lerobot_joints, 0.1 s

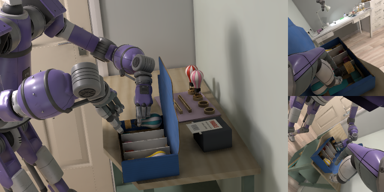R joints 71 54 -34 76 -74 95 74, 508 -301 271, 38 17 -91, -41 91 0, 18, tips 15 24 125, 15 70 126, 6 43 74, -10 40 66. L joints 53 39 -51 96 79 -61 -30, 439 74 92, -13 -12 -98, -39 92 -6, 12, tips 16 -28 124, 16 -64 125, 7 -45 63, -10 -43 56. Torso joints 499. Base. Camera 928 -1326 815, -29 88 -39, 96 28 -9
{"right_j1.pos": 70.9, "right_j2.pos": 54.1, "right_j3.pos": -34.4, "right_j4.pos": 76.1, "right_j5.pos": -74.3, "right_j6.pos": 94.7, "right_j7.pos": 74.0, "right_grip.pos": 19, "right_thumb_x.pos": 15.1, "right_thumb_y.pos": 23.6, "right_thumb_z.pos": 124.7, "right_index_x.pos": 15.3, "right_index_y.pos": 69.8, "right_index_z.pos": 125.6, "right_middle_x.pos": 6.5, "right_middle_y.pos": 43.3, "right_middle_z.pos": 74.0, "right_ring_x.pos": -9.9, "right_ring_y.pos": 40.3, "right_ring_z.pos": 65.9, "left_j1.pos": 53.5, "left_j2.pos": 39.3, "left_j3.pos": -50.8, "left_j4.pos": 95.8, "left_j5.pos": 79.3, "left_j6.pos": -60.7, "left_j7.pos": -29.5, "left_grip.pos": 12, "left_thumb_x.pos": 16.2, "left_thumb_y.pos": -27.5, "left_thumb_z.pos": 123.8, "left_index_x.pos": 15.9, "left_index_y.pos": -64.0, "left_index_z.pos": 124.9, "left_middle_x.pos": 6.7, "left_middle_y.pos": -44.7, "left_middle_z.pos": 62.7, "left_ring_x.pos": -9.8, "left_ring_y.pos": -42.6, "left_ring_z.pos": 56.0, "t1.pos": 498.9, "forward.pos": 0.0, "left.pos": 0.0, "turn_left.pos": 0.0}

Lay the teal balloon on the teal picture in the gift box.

{"right_j1.pos": 70.9, "right_j2.pos": 54.1, "right_j3.pos": -34.4, "right_j4.pos": 76.1, "right_j5.pos": -74.3, "right_j6.pos": 94.7, "right_j7.pos": 74.0, "right_grip.pos": 18, "right_thumb_x.pos": 15.2, "right_thumb_y.pos": 23.7, "right_thumb_z.pos": 124.7, "right_index_x.pos": 15.3, "right_index_y.pos": 69.6, "right_index_z.pos": 125.5, "right_middle_x.pos": 6.4, "right_middle_y.pos": 42.7, "right_middle_z.pos": 73.6, "right_ring_x.pos": -9.9, "right_ring_y.pos": 40.3, "right_ring_z.pos": 65.9, "left_j1.pos": 52.6, "left_j2.pos": 39.1, "left_j3.pos": -51.4, "left_j4.pos": 95.6, "left_j5.pos": 77.6, "left_j6.pos": -59.3, "left_j7.pos": -31.0, "left_grip.pos": 0, "left_thumb_x.pos": 17.4, "left_thumb_y.pos": -40.5, "left_thumb_z.pos": 120.1, "left_index_x.pos": 17.4, "left_index_y.pos": -52.1, "left_index_z.pos": 121.6, "left_middle_x.pos": 6.8, "left_middle_y.pos": -44.7, "left_middle_z.pos": 62.6, "left_ring_x.pos": -9.8, "left_ring_y.pos": -41.8, "left_ring_z.pos": 56.6, "t1.pos": 498.9, "forward.pos": -0.1, "left.pos": 0.0, "turn_left.pos": 0.0}
